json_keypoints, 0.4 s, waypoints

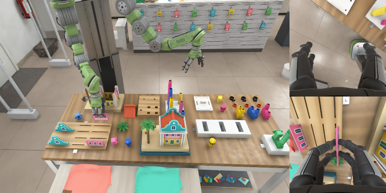R 506 -211 107, 11 -6 -99, -87 48 -13, 0, tips 19 -7 146, 18 7 146, -18 7 146, -18 -7 146. L 465 538 201, 0 0 -100, 0 -100 0, 126, tips 18 74 147, 18 -74 147, -18 -74 147, -18 74 147. Base. Camera 1361 -267 986, -67 30 -68, 44 90 -4
{"right": {"points": [492.3, -204.1, 226.0, 514.6, -216.2, 108.3, 497.3, -206.5, 105.7], "thumb": [18.5, -7.0, 146.2], "index": [18.4, 7.1, 146.2], "middle": [-18.4, 7.1, 145.7], "ring": [-18.4, -7.1, 146.0]}, "left": {"points": [464.8, 537.7, 321.5, 464.6, 464.6, 201.5, 464.6, 610.7, 201.4], "thumb": [18.4, 74.0, 146.6], "index": [18.4, -74.1, 146.5], "middle": [-18.4, -74.1, 146.5], "ring": [-18.4, 74.1, 146.5]}, "base": [0.0, 0.0, 0.000]}

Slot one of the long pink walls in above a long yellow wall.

{"right": {"points": [396.2, -134.7, 332.5, 414.6, -145.3, 214.0, 397.3, -135.4, 212.1], "thumb": [18.5, 9.3, 137.8], "index": [18.4, -17.6, 132.9], "middle": [-18.4, -15.5, 133.0], "ring": [-18.4, 16.4, 133.1]}, "left": {"points": [463.8, 538.1, 321.9, 463.7, 464.8, 202.0, 463.8, 610.9, 201.8]}}
